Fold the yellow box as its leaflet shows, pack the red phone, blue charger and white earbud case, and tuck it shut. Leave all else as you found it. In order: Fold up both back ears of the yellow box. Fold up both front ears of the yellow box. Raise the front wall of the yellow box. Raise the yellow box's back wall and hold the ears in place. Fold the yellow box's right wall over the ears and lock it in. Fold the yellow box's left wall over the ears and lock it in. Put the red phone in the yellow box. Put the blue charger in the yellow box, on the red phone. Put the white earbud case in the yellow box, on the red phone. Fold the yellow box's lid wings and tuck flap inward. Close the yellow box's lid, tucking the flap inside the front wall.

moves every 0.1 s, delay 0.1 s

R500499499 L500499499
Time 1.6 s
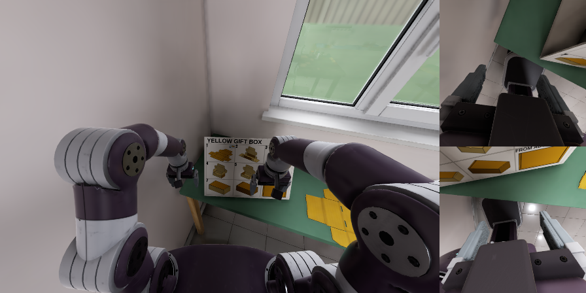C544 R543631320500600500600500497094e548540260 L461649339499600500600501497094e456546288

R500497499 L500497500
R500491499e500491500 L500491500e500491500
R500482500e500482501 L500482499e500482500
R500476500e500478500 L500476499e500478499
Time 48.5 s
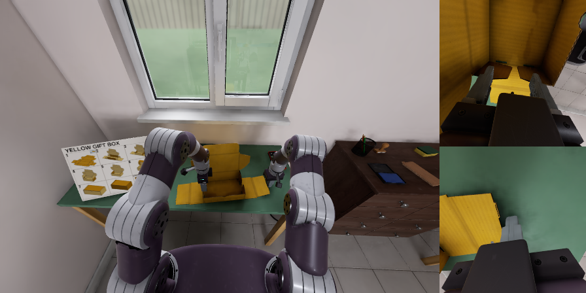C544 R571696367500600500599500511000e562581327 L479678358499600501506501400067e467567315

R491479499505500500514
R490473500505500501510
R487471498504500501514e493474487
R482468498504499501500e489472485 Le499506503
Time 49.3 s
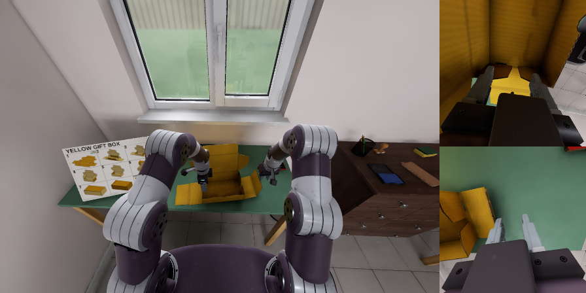C544 R556674366499599514599499511045e551561315 L479679358499600501506502400067e467568315

R468485497502500501513e483489490
R469491497502500501500e484493493
R470497497502500501512e485497496
R472502497e486501499
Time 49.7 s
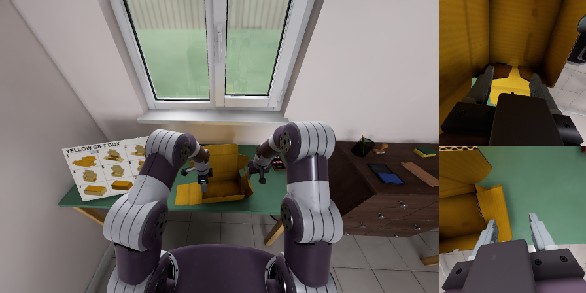C544 R543669364498599517599500511070e544558311 L479679358499600502506502400067e467568315

R474506497e486504503
R476511498e487507506
R478515498e487509508
R482520498e488513511
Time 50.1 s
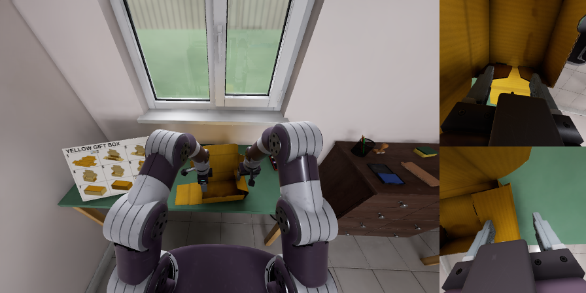C544 R532672363498598518599500511070e538560313 L479679358499600502506502400067e467568315

R485525498500499500496e489516513
R490526499e492517514
R496524499500500500485e495517513
R501523499e498516512
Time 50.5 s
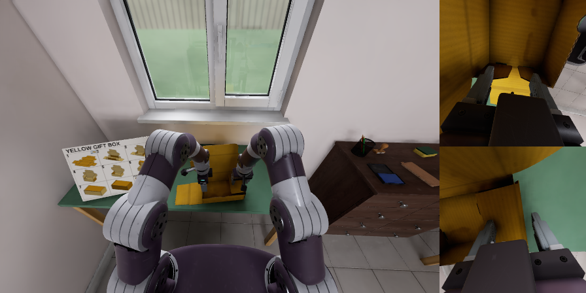C544 R526682362498598518599500511054e535567318 L479679358499600501506501400067e468568315

R503521500499500500487e500515512
R505517501e501513510
R506514501500500500489e502511508 L499508499499500499500
R507511500e503508506
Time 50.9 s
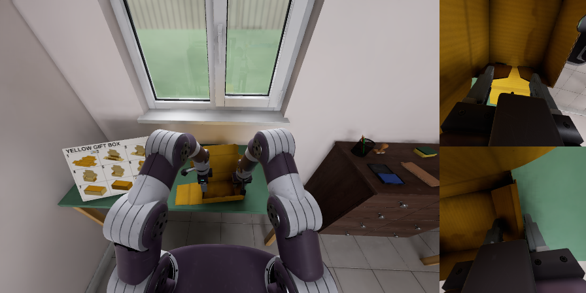C544 R528690363497599517599501511033e535572322 L479679358499600501507501400066e467568316

R507509499500500499490e502507505
R509507500500500499476e503505503
R509505500500499499490e504503502
R506503499500499498492e502502502
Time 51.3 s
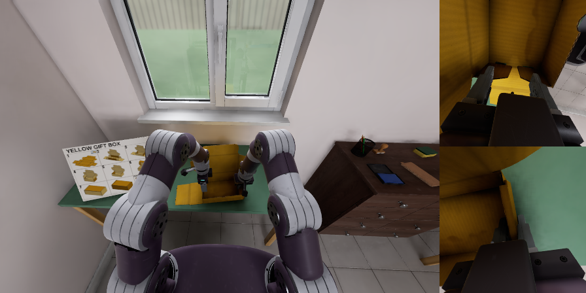C544 R530692363497598518599502511015e536573323 L479679358500600501507501400066e467568316

R505503499499500498492e501502502
R504503499499500499493e501502501
R504503499499500499493e501502501
R504503499500500499493e501502501
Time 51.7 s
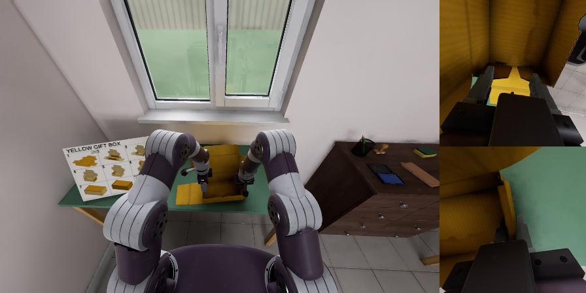C544 R530692363497598518599501511014e537573323 L479679358500600501507501400066e468568316

Re501502502
hold
hold
hold
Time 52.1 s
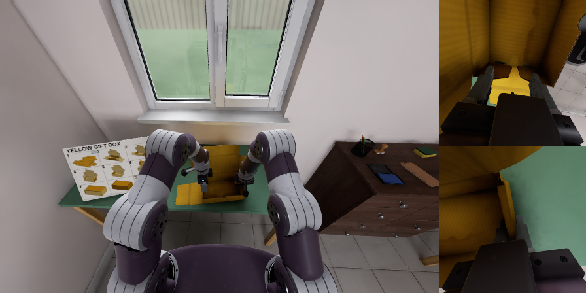C544 R530692363497598518599501511014e537573323 L479680358500600501507501400066e468568316

R506502503504500498515
R505500506508500498500
R502498508509501498485
R501497508510501498500e500508477 Le500505505
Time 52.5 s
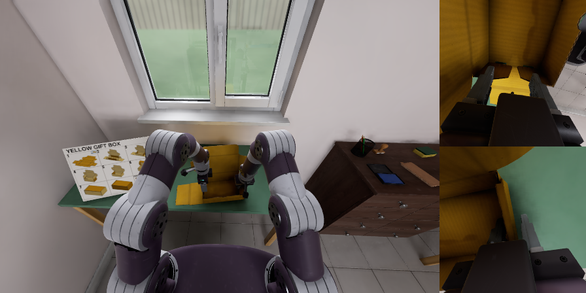C544 R531693364498597525599499511030e536574320 L479680358500600501507501400066e468568316

R501496506510501498500
R499495508512501498500
R499495511515501499500
R499496511516501500500
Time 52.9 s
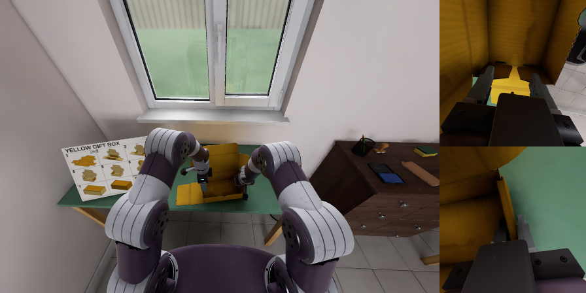C544 R530691366499592539599497510018e538580307 L479679358500600501506501400066e467567316

R499497510516501500492
R498499506511501500500e503521474
R498502502504501501500e500508494
R498505502
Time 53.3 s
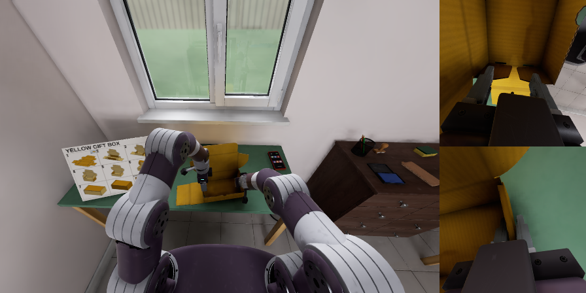C544 R530691369496584554599497511015e540588296 L479679359500600501506501400066e467568317

R499508502
R499511502501502499500
R499514502
R499515501
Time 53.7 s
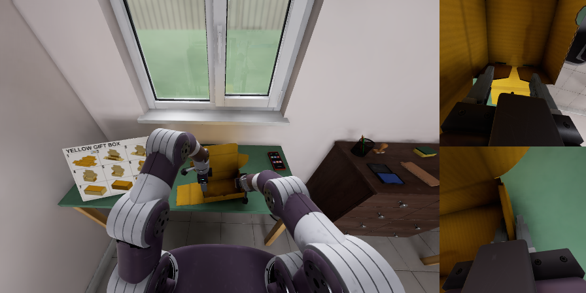C544 R530692370495584554599499511016e541590296 L479679359500600501506501400066e467568317

R499515500
R499514499
R499513499
hold
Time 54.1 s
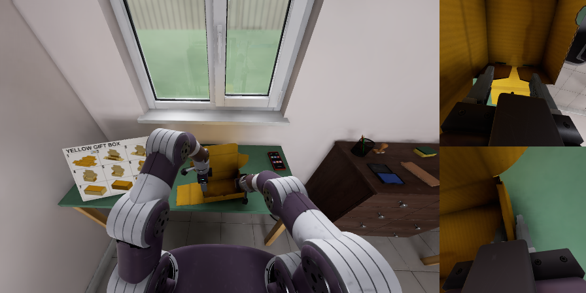C544 R530693370495584554599499512015e540591297 L479679359500600501506501400066e467568317

hold
hold
R501505500501500497490e498501503 Le500503501
R502499500501498497500e499496502 Le500503500
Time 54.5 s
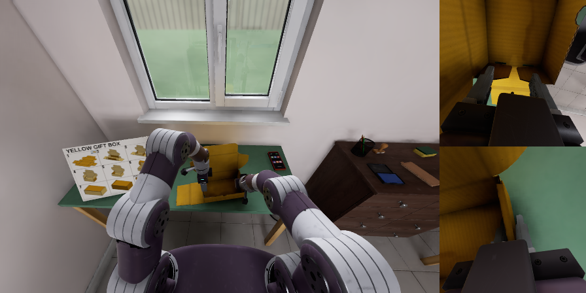C544 R530693370495584554599499512014e540590298 L479679359500600500506500400066e467568317

R502498500
R503498501501501497493
R503500501501502497494
R503500501501502498494
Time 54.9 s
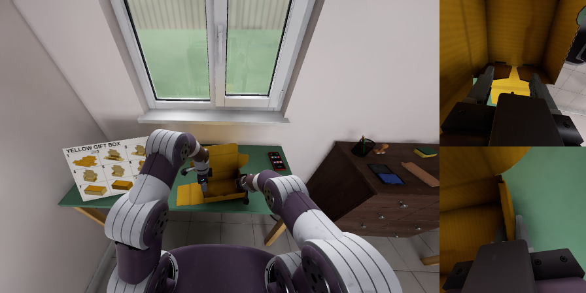C544 R530693369494584554599498515013e541589297 L479680359500600500506500400066e468568316

R503501501
hold
hold
hold
R503503502501502498506
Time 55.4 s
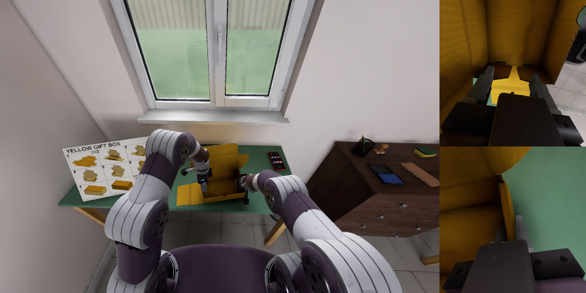C544 R530693369494584554599498515013e541590297 L479680358500600500506500400066e468568316

R504506502
R503507502
R503508501
R503510502
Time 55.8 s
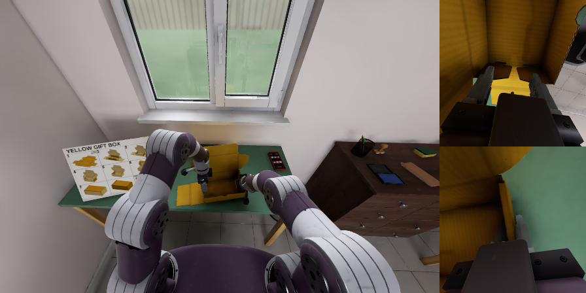C544 R530694370494584554599498515014e541591298 L479680359500600501507500400066e468569317

R503511502
R503512502
hold
hold
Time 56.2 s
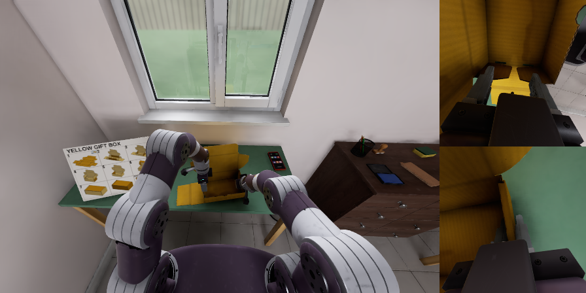C544 R531694370494584554599498515014e541591298 L479680359500600501507501400066e468569317

R504511501503503496515e495504508 Le500503500
R505510501504505494507e492500511 Le500503499
R505511501e493503510 Le500504499
R502512500e496508505
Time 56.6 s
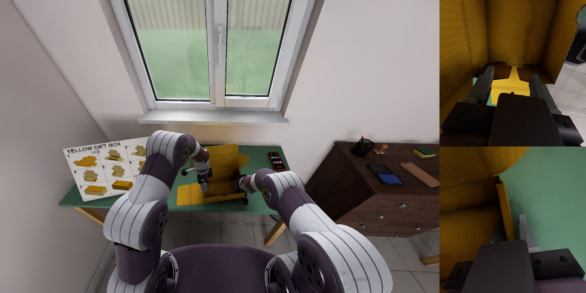C544 R532694370499583555599493512021e540589301 L479680359500600500507500400066e467569316

Re497510501
hold
hold
L500497498
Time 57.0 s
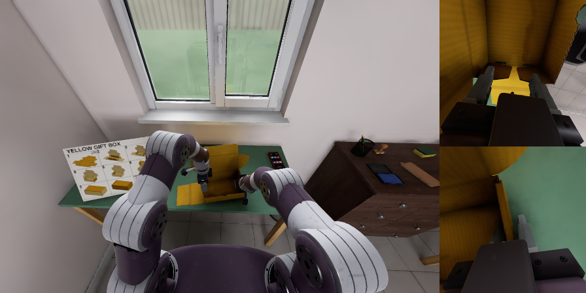C544 R532694370499584555599493511021e539588302 L479680359500600500506500400066e467569316

L497488497500498500460
L485487498501489500460
L471493496500478500460
L464498496499469500472
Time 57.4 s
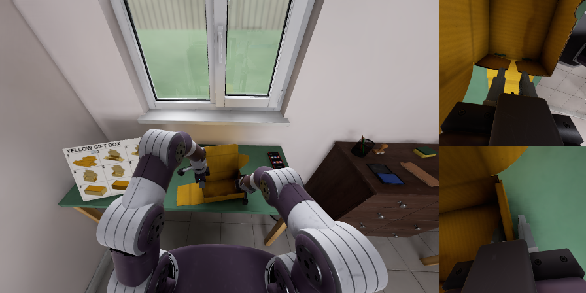C544 R532694370500584555599493511021e539588302 L472676357500600500523500403019e463565313

L463499496500464500500
L463502494500462500500
L464505494499461500500
L465510494499461501500
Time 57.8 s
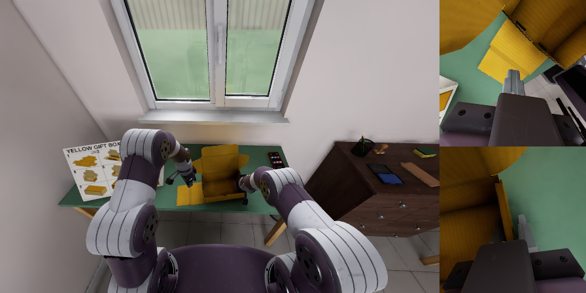C544 R532694370500584555599493511021e539588302 L456677354501600500572500431000e454564312

L467515494499462501500
L469519494500462501500
L470521494500462501500
L470522494500461501500
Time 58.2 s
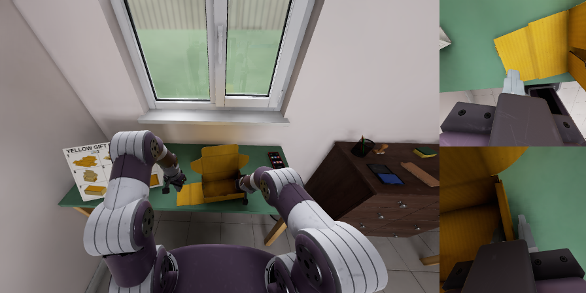C544 R532695370500584555599493511021e539588302 L442684351500600500598500481000e447568314

L472523495500464500500
L483524497500477500500
L494525499
L500518501
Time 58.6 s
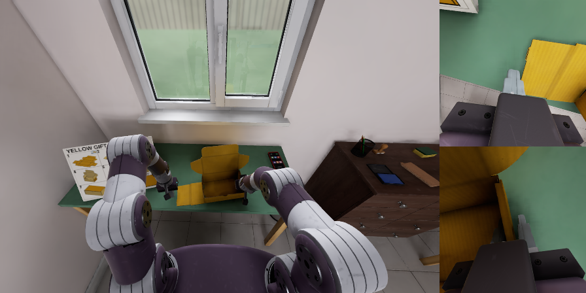C544 R532695370500584555599493511021e540588301 L435695349501600500599499517000e441576319

L501509501
L501505500
L500505500
Le500501507
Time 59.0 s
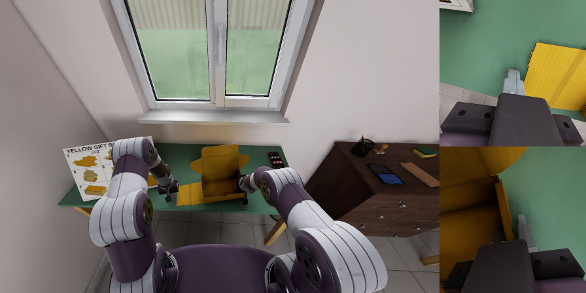C544 R532695370500584555599493511021e539588302 L435698349500600500599500516000e440578320

hold
hold
hold
R501511500
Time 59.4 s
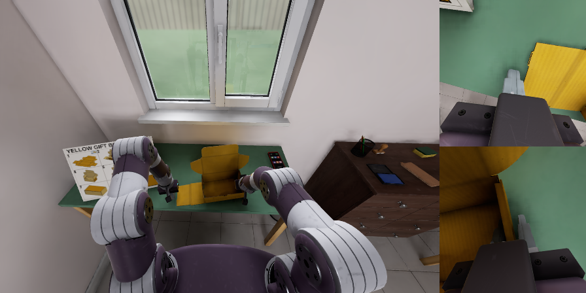C544 R532695370500584555599493511021e539588302 L435698350500600500599500516000e440578321

R501512500
hold
hold
R501512500
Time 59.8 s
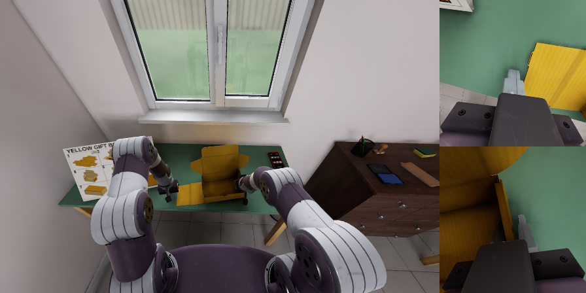C544 R532695370500584555599493511021e539588302 L435698350500600500599500516000e440578321

hold
hold
hold
R501512500503501499500
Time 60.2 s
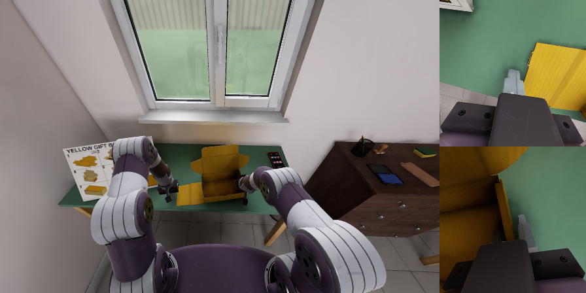C544 R532695370500584555599493511021e539588302 L435698350500600500599500516000e440578321

hold
hold
hold
R501513500
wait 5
R499507500502499501488
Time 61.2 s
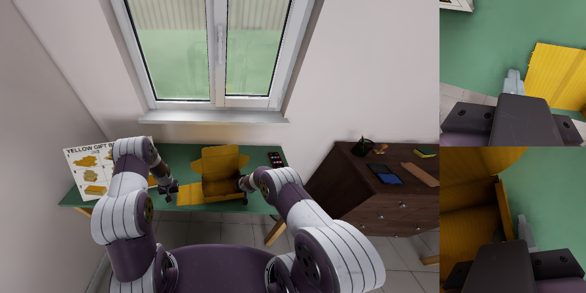C544 R532695370500584555599493511021e539588302 L435698350500600500599500516000e440578321

R498502500501498503500
R499501501502499502500
R500501501503499500500
R500501501
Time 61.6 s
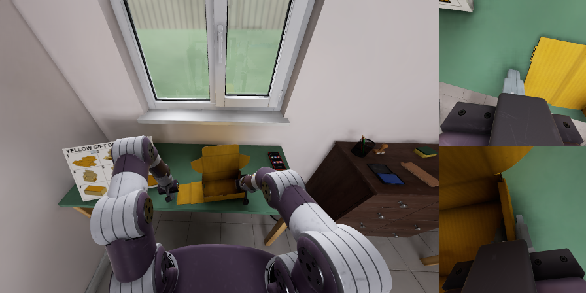C544 R531695369496585553599497513014e540589299 L434698349500600500599500516000e440577320

R500501501502500499495
hold
hold
hold
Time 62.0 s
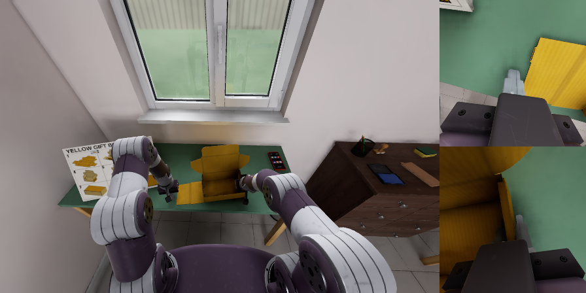C544 R530695370495584554599498514014e541590298 L434698349500600500599500516000e440577320

L504501506500501500500
L507500511500502500500
L510500509501502500500
L510499503
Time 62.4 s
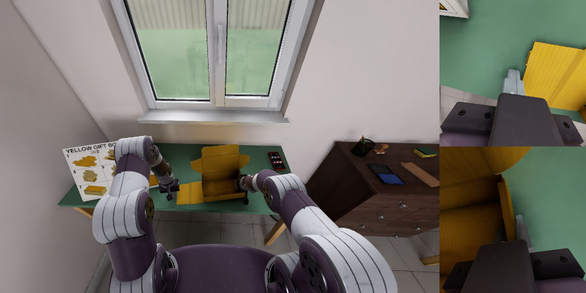C544 R531695369494584553599498514014e541590298 L436698352500600499599500515000e442578321

L507493500
L505487499
L507481500
L510478500
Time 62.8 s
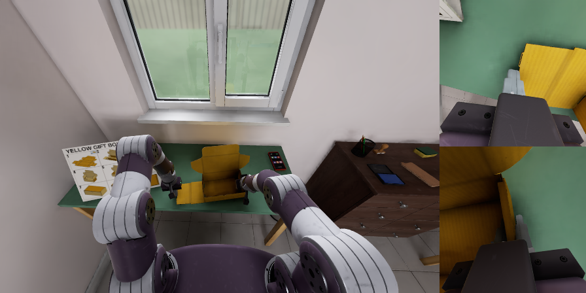C544 R531695369494584553599498514014e541590297 L438694352499600500599501514000e444574319

L512479500
L515481501
L517484501
L514488501
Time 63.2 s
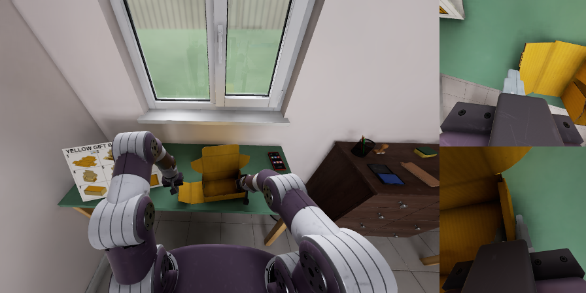C544 R531695369494585553599498514014e541590298 L443685353499600500599501514000e448568315

L497497498
L480507496
L475518495
L479525497
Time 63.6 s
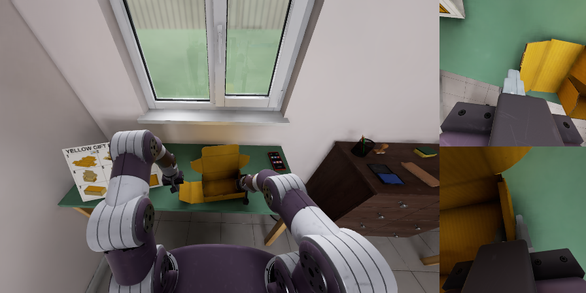C544 R530695369494584553599498514014e541590298 L440685352500600500599500514000e444570316

L489527498
L498525498
L505515500501500501500
L509504500502500501500
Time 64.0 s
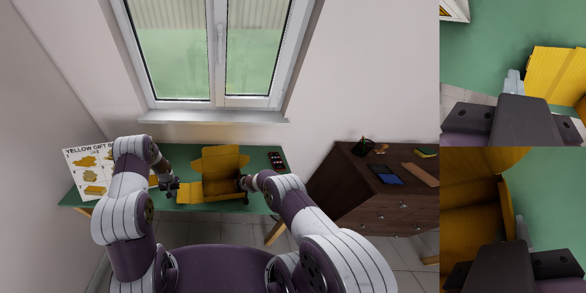C544 R531695369494584553599498514014e541590297 L436697352500600500599500514000e442577320

L510490500504500500500
L509479501505500500514
L510473501505500501510
L513472501504500501510
